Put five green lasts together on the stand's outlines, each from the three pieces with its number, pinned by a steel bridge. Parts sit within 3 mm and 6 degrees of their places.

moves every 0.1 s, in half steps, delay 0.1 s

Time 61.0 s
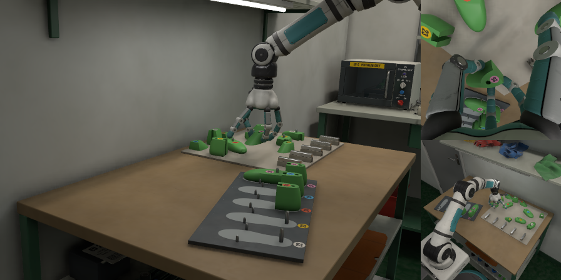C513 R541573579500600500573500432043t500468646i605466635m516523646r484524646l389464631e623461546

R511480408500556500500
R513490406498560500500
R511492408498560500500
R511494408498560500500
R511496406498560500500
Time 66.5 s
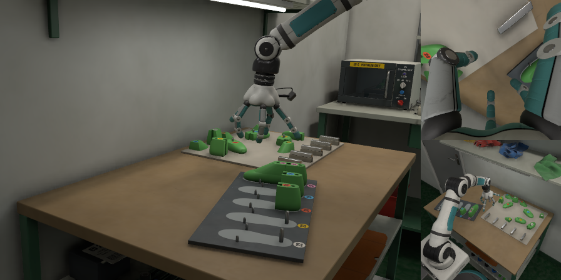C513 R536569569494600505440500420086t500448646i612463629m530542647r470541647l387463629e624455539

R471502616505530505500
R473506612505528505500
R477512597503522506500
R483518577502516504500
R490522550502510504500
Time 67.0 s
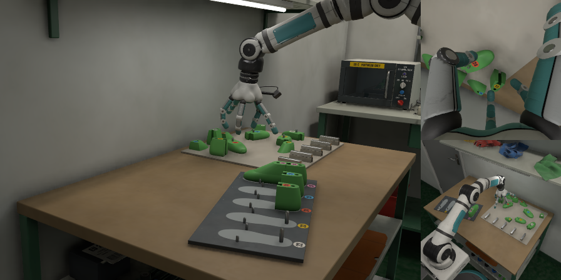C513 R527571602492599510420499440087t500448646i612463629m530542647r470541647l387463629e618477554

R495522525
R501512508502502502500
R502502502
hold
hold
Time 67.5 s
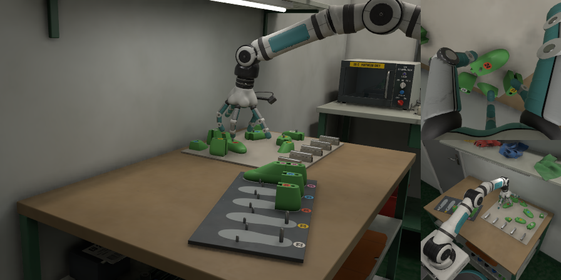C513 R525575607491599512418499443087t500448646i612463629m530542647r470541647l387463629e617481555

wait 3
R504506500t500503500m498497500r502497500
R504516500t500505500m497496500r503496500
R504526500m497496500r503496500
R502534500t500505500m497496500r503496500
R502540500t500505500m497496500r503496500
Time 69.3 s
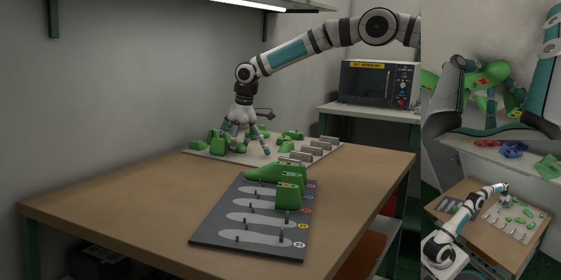C513 R525589607491599512418499443051t500467647i612463629m520528647r480527647l387463629e616489556

Rt500506498i498501502m497496498r503496498l502501502
Rt500510496i495502505m496495497r504495497l505502505
Rt500510496i494502505m496494497r504494497l506502505
Ri494502505m496493497l506502505
Rt500509497i494502505m497493498r503493498l506502505
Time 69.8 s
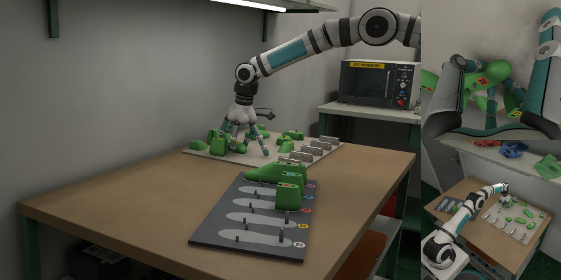C513 R525589607491599512418499443048t500468646i607465634m519527646r482526646l393465634e616489556

Ri494502505l506502505
Ri494502504l506502504
Ri494502504l505502504
R509498495i494502504r502493498l503501502
R521498489i493502504l504501502
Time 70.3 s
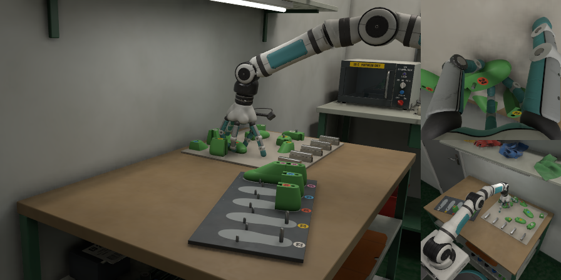C513 R525589607491599512418499443048t500468646i599468640m519526646r482526647l400468640e616489556

R534498480m498493497l501500501
R543498475i497501501l502501501
R547500470i497501501l503501502
R547500470500500500500m498493498l502501501
R538502477l502500501
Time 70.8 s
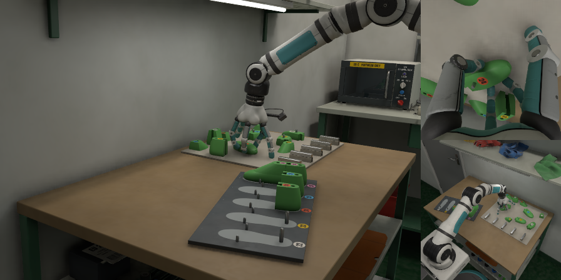C513 R535588601491599511418499443048t500467646i589471645m519526646r482525647l404469642e619476554

R527502487
R515502492
hold
hold
hold
R504498500t500505498i502499499m499496499r501497499
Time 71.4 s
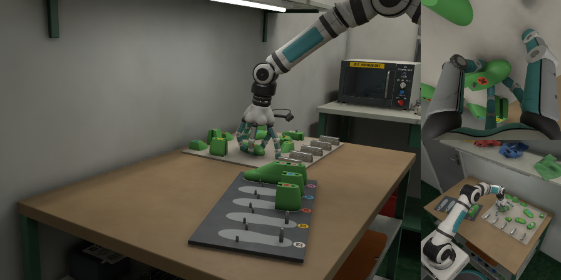C513 R539588598492599511418500443048t500467646i586473646m519526646r482525647l405469643e621470553

R504496500t500501500i500501500m500499500r501500500
R502494502t500499500i499500500m500501500r499500500
Rm501501500r499501500
Rt500499500
Ri502499499m501501500r498502500l499500499
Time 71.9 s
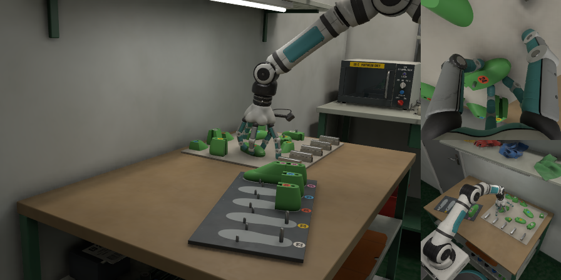C513 R539588598492599511418500443050t500466647i585473646m520527647r482526647l405469643e621469552

Rt500495500i505498498m503504500r496505500l497499498
Rt500493500i512496494m504506500r495507500l489497493
Ri517494491l487496491
Ri514495492l490497492
Ri514495490l492498493
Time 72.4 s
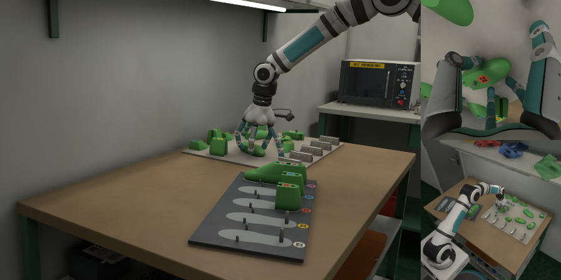C513 R539587598491599511418499443065t500459647i600468639m523532647r477533647l394465636e621469552

R502490500t500498500i510497492m502502500r498502500l493498494
R502476500t500495500i508498493m504505500r497504500l494498494
R502456502498502500500t500492500m505507500r495507500l496499496
R502434502496504498500t500491500i502499498m506508500r494507500l497499497
R499432508491508495500l498499498
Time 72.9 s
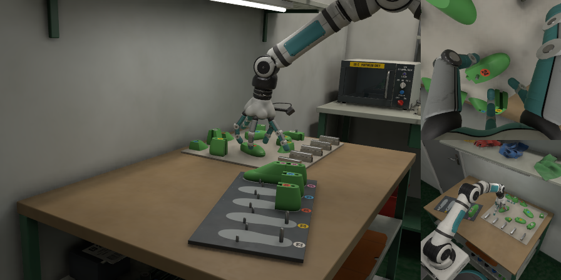C513 R539581598492599511417499444079t500452647i612464630m528538647r472538647l391465633e622466552

R494460519487514489500m502503500
R491490523485516490500l496499496
R494508515487512493500
R501510506494508497500r500501500
hold
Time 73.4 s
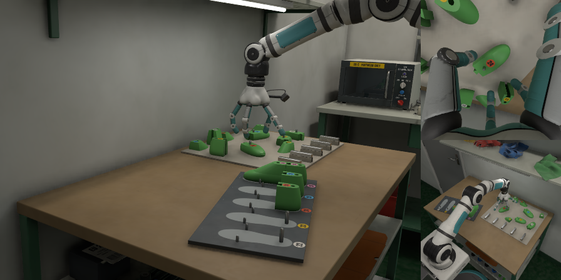C513 R537575602500600500411500454088t500448647i613463629m531542647r469542647l390465632e621473556

R504498500500500500500
hold
hold
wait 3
R502506502t500504500m498497500r502497500l497499497
R502518502t500505500m497496500r503496500
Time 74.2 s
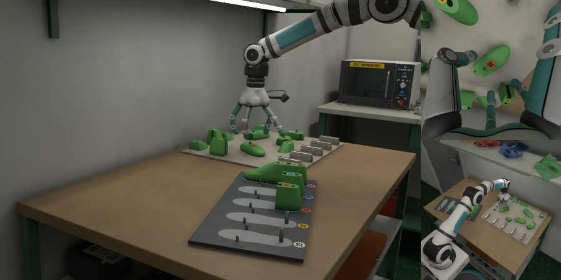C513 R537575602500600500411500455088t500448647i613463629m531542647r469542647l390465632e620474556

R504530500t500505500m497496500r503496500
R504538500t500506500m497496500r503496500
R504544500t500506500m497496500r503495500
R502542502t500506500m497496500r503495500
R502532502t500506500m497496500r503495500
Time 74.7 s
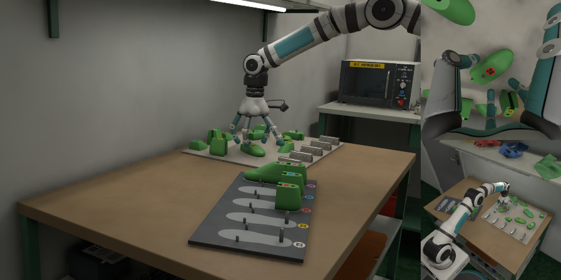C513 R537584602500600500411500455074t500456647i613463629m527537647r473537647l390465632e619479557

R502520500t500506500m497496500r503496500
R504508500t500506500m497496500r504496500
R504500500t500506500m497496500r504496500
Rt500506500m497496500r503495500
Rt500501500m497496500r503495500
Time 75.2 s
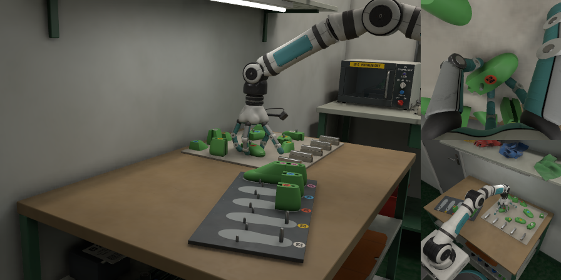C513 R537590602500600500411500455058t500465647i613463629m523531647r478531647l390465632e618482557

Rm497496500r500499500
Rt500503499m499499500r501498499
Rt500510497i498501502m498497498r504495498l498499498
Rt500515495i495502505m495493497r506491496l501500501
Rt500516493i494502505m493490495r508488495l505501504
R502498500t500515494i494502505r507488495l506502505
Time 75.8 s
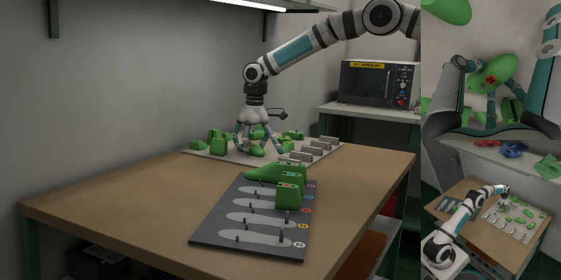C513 R537590602500600500411500455052t500468647i611464631m520528647r480529647l391465633e618482557

Ri494502505l506502505
Ri494502505r507488495l506502504
Ri494502504
Ri494502504m495489496l503501502
R502496500i495502503l505502503
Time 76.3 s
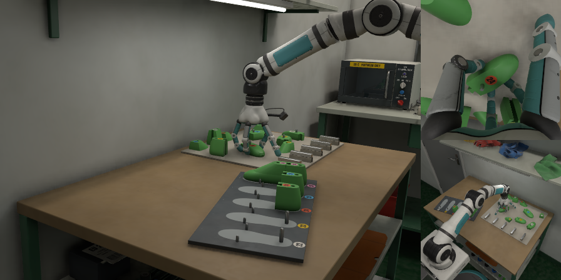C513 R537590602500600500411500455051t500468647i602467639m519528646r480529647l400467640e618482557

R502482500i494502504l506502503
R502464502
R504436502i496501502r506487495l504501502
R503418494500502500500l505502502
R499422460500516500500
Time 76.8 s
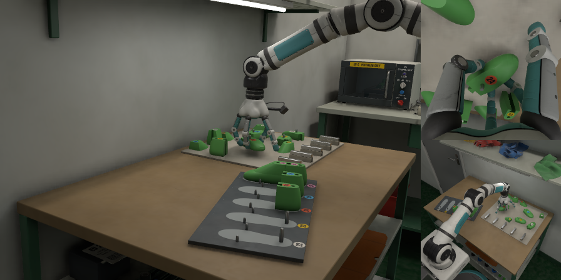C513 R537582602500600500411500455051t500468647i594470643m520528646r480529647l406470643e619478557

R497442422498530498500i498501501
R497464406500544498500
R497482404500556500500
R495492406500560500500i498501501r506487495
R495494406498560500500
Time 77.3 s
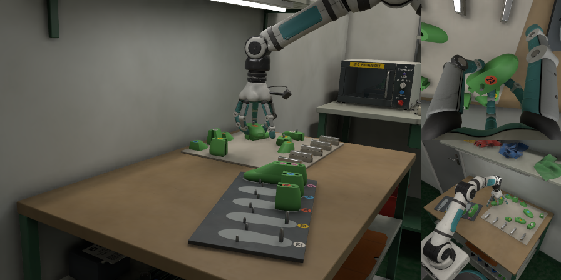C513 R536569582500600500401500486051t500468647i591470644m520528646r480529647l411471645e621463546

R495494406498560500500
R497494406500560500500
R497494406500560500500
R497496406498560500500
R497496406498560500500
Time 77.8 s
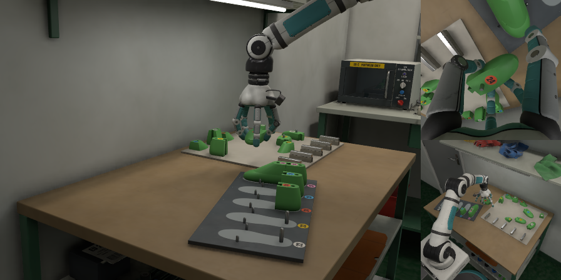C513 R534568555500600501410500543051t500468647i590471645m520528646r480528647l411471645e621456534

R497496406500560500500
R495494406500560500500
R495494406498560500500
R495494406498560500500
R497494406500560500500
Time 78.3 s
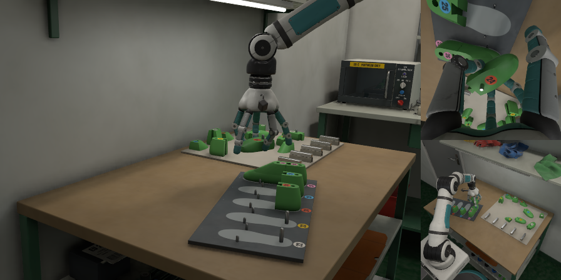C513 R533568529501600500448500585051t500468647i590471645m520528646r480528647l411471645e621454522

R497496406500560500500
R495498406500560500500
R495500408498560500500
R498504412498556502500i499500500m495489496r505487495
R499510422500542502500
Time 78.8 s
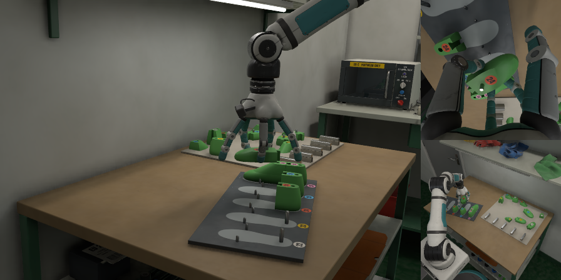C513 R531568502501600500504500600051t500468647i590471645m520528646r480528647l411471645e620456510

R498516434500528500500
R499520458498516500500
R502520480
R503510494
hold
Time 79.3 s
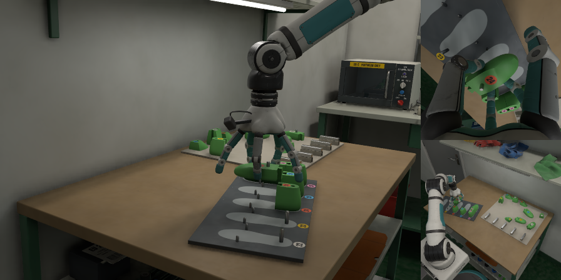C513 R530573487501600500528500596051t500468647i589471645m520528646r480528647l411471645e618460503

hold
R502496500
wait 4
R504500502
R502504502
R502508502498502500500
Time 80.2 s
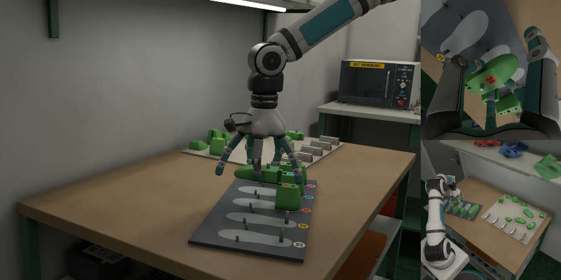C513 R530574487500600499527500596051t500468647i589471645m520528646r480528647l411471645e618460503

R502508502
R504506502500500500500
R502506500
R502504500
Rm496489496r504487496
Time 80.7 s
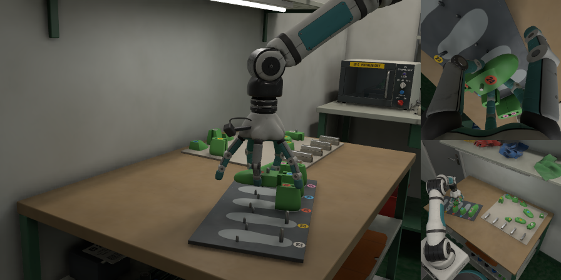C513 R530577487501600499528501596051t500468647i589471645m520528646r480528647l411471645e617462503

hold
hold
R502502502
R502510502
R504518500
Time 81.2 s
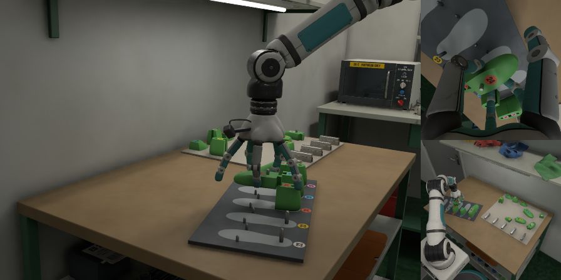C513 R530577487501600499528501596051t500468647i589471645m520528646r480528647l411471645e617463503

R504524500
R504528500
R502530500
R504530502
R504526502
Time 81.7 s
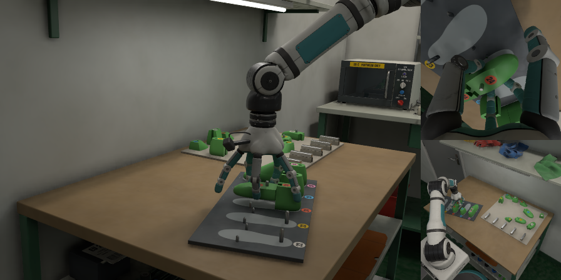C513 R530585487501600499528501596051t500468647i589471645m520528646r480528647l411471645e614467502

R504516502
hold
R502498500
hold
hold
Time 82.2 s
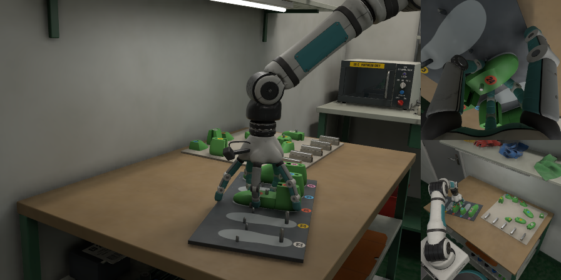C513 R530589487501600499528501596051t500468647i589471645m520528646r480528647l411471645e613469502

Rt500511496m498491498r504490497
R504496502t500504499m499497499r501497499
Rt500499500m500501500r499500500
R502496500r499501500
Rm501501500
Rt500500499r499501500
Rt500497500i502499499m502502500r498502500l498499499
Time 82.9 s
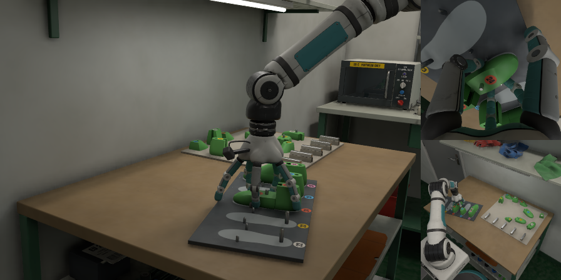C513 R530589487501600499528501596055t500466647i589471645m520530647r479530647l411471645e613469502

Rt500492500i509497495m504505500r496505500l491497496
Rt500492500i513496492m505506500l485495491
Ri513496492m503504500r498503499l485495490
Rt500501499i511496492m500499500r501499499l488496491
R504488502t500499500i509497494m501501500r499501500l490497493
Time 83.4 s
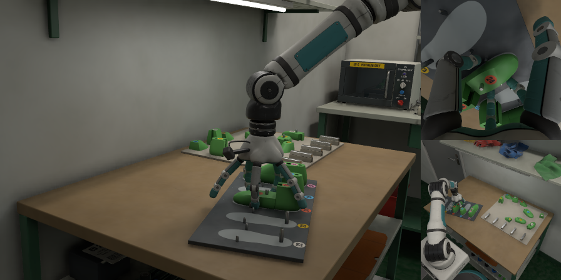C513 R530589487501600499528501596069t500457647i602467637m525535647r475534647l396466636e613469502

R504474502t500496500i507498495m502502500r498503500l493498495
R502452502t500496500i506498495
R502428500l499499499
R499422524500500502500m501501500
R494434565502500504500
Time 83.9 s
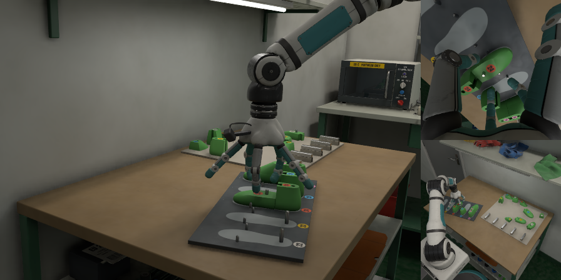C513 R530577487500600499528501596074t500454647i612464630m526537647r473537647l387464629e616463503

R489454596502500504500
R484472607503500506500
R485486613505500507500
R485492613505500507500
R485494613505500507500
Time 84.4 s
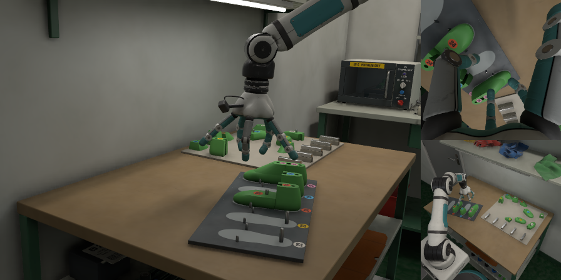C513 R525568515495600502528500596075t500454647i612463629m527537647r473537647l387463629e619457514

R485494613505500507500
R487492614505500507500
R487494614505500509500
R485494613505500509500
R485494613505500507500
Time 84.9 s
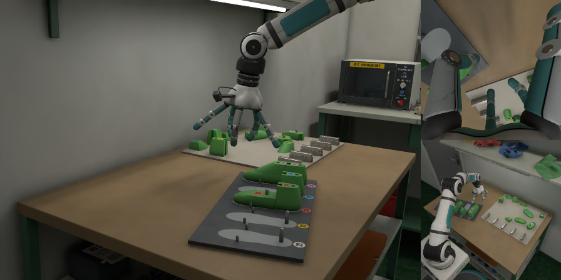C513 R520567547487599505528498596075t500454647i612463629m527537647r473537647l387463629e619459527

R485494613505500507500
R487496612505500509500
R487498610505500509500
R487502608505502507500
R489508594503502508500
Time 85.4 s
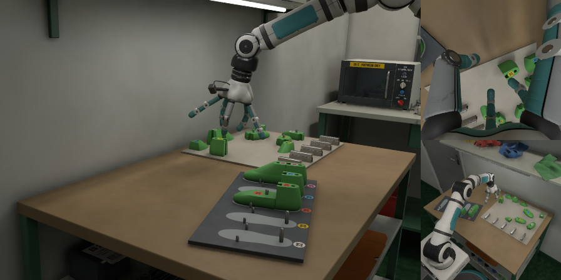C513 R515567578480598509528497596075t500454647i612463629m527537647r473537647l387463629e617466540

R491514576503500506500
R494518551
R499520528
R501514510
R502504504
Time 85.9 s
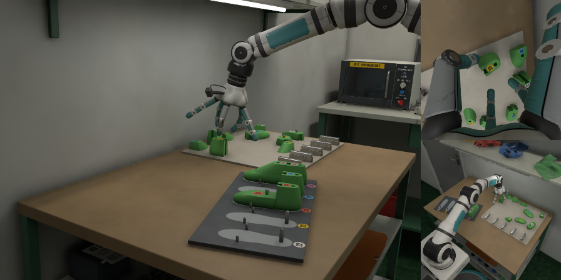C513 R512572593478597510528496596075t500454647i612463629m527537647r473537647l387463629e616477549

hold
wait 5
R502506500t500504500m498497500r502497500
R502514500t500505500m497496500r503496500
R502526500t500505500m497496500r503496500
R502534500500500502500t500505500m497496500r503496500
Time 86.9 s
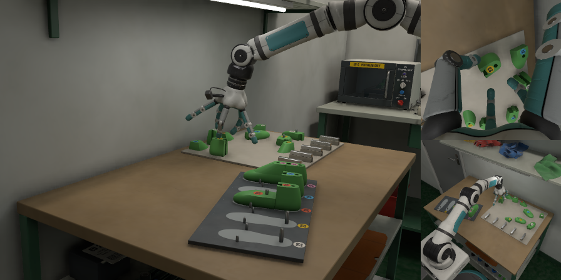C513 R512574593478597511528496596070t500458647i612463629m525535647r475535647l387463629e615479549

R504538500t500505500m497496500r503496500
R504536500t500505500m497496500r503496500
R504526502t500505500m497496500r503496500
R504516502t500505500m497496500r503496500
R502508500t500505500m497496500r503496500
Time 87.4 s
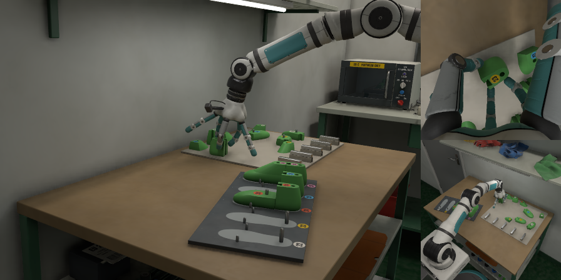C513 R512584593477597511529496596054t500466647i612463629m521529647r479529647l387463629e614485550

Rt500505500m497496500r503496500
Rt500505500m497496500r503496500
Rt500505500m497496500r503496500
Rt500501500m497496500r503496500
Rm497496500r500500499
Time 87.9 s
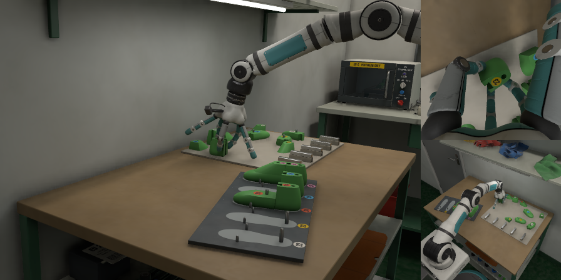C513 R512585593477597511529496596042t500472647i612463629m517524647r483524647l387463629e613485550

R504498502t500504499m499498499r501497499
Rt500508497i497501502m498497498r503495498l501501501
Rt500511495i494502505m497495496r505493497l505502504
Rt500511495i494502505m496494497r504493497l507502506
Ri494502505r504492497l506502505
Ri494502505l506502505
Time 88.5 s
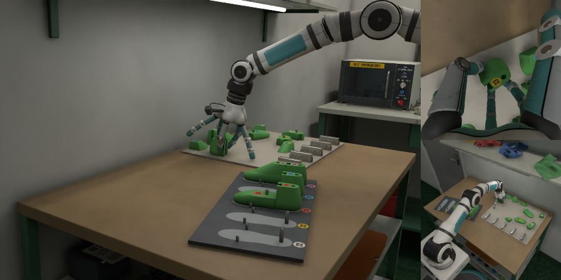C513 R512585593477597511529496596039t500473646i607465634m515522646r484524647l393465634e614485550

R504496500i494502504m497493497l506502505
R516496498i494502504r503492497l506502504
R530496497i494502504l506502504
R546496495i493502504l503501502
R559496491i493502504l504501503
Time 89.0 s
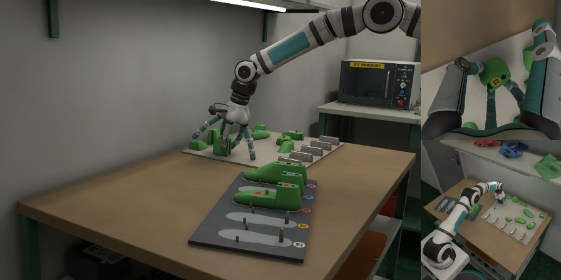C513 R518585593477597511529496596039t500473647i597468641m515522646r484523647l402468641e616478550

R565496490i493502504l504501502
R563496491i494502503l501501501
R549498492
R534498496l500500499
R518498498r503491496l498499498
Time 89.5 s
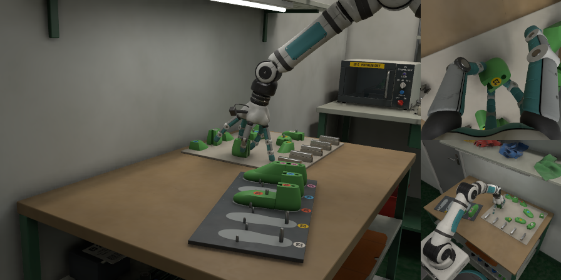C513 R531585591477597511528496596039t500473647i589471645m515522646r484523647l403469642e621465549

Rl499499499
Rl503501502
hold
Rt500507497m498495498r502494498l502501501
R504496502t500502499m499498499r501498499l498499499
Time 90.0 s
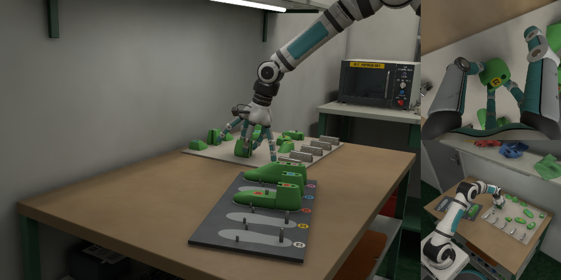C513 R532585590477597511529496596038t500473647i589471645m515522646r484523646l406469643e622464549

R502494502t500499500m500501500r500501500l496499498
Rl497499498
Rm501501500r499501500
R504498500t500499500
Rt500497500m503503500r498502500
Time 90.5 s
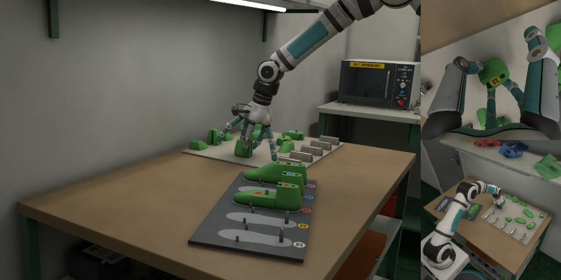C513 R532585590477597511529496596042t500471647i589471645m516523646r483525647l403468641e622464549

Rt500493500i508497496m504505500r496505500l495498496
Ri513496492m504505500r496504500l490497493
Ri513496492l488496491
R502496500t500499500i513496491m501501500r499500500l490497492
R502486500t500497500m503503500r498502500
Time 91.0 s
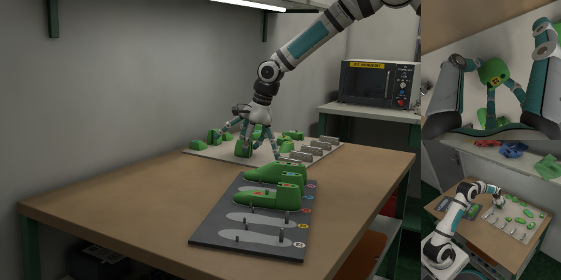C513 R532585590477597511529496596054t500465647i601467638m520528646r479529647l392465634e622464549

R502472502t500494500i507498495m504505500r496505500l497499497
R504448502i506498496l498499498
R502430502498500496500i505498496r498503500
R495442505492504487500
R489472507487508475500
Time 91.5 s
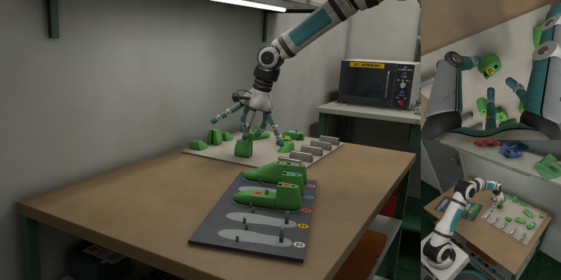C513 R532572591479597510529497596066t500459647i612463630m524533646r476533647l387463629e625459548

R489502507487508473500
R495516505489506479500
R500518500492504487500
R504512500495504493500
R504506500498502496500
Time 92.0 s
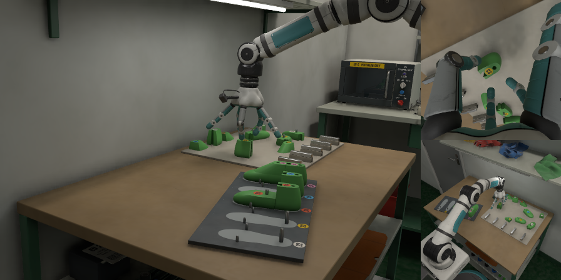C513 R530574591499600501534500594066t500459647i613463629m524533646r476533647l387463629e618473551

hold
hold
R504504502t500502500m500499500r501499500
R504512502t500506500m498497500r503496500
R504522500
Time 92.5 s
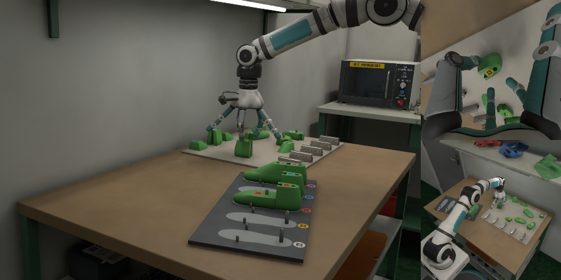C513 R530576591500600500535500594065t500460647i613463629m524533646r476533647l387463629e617476551

R502526500t500506500m497497500r503496500
R502522500t500506500m497497500r503496500
R502514500t500506500m497497500r503496500
R504506502t500506500m498496500r503496500
R504500502t500506500m498496500r503496500
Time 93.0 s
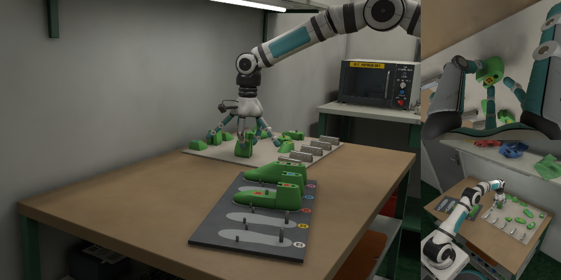C513 R530582591500600500535500594049t500470647i613463629m520528646r481527647l387463629e616479552

Rt500506500m498496500r503496500
Rt500506500m497497500r503496500
R502498500t500500499m497497501r503496500
Rm497497500r500499499
Rt500499499m497496500r500499499
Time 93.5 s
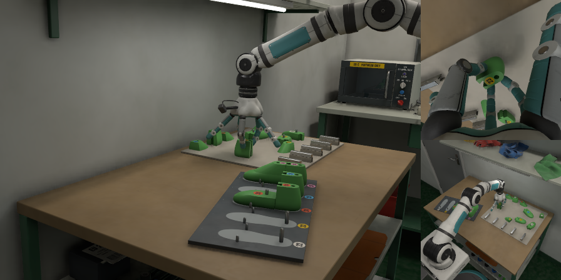C513 R530582591500600500535500594038t500475647i613463629m517523647r484522647l387463629e616479552

Rm497495500
hold
Rm497495500
Rt500502499m499498498r501498499
Rt500505498i498501502m497496497r503496498l503501503
